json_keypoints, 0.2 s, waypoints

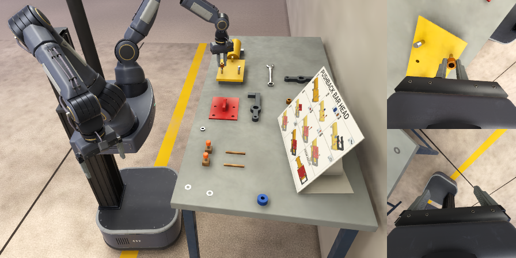R 99 -451 1019, 0 0 -100, -76 -65 0, 110. L 510 331 922, 0 0 -100, -97 -23 0, 21. Base. Camera 436 -1101 1712, -6 76 -65, 100 2 -7
{"right": {"points": [98.7, -450.6, 1139.2, 148.2, -408.6, 1019.2, 49.1, -492.7, 1019.3]}, "left": {"points": [510.1, 331.4, 1042.3, 489.6, 326.7, 922.4, 529.8, 336.1, 922.2]}, "base": [0.0, 0.0, 0.000]}

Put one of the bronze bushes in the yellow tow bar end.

{"right": {"points": [98.7, -450.6, 1139.3, 148.1, -408.4, 1019.3, 49.0, -492.5, 1019.3]}, "left": {"points": [508.9, 333.1, 1037.7, 499.6, 329.2, 917.7, 519.3, 333.9, 917.7]}}
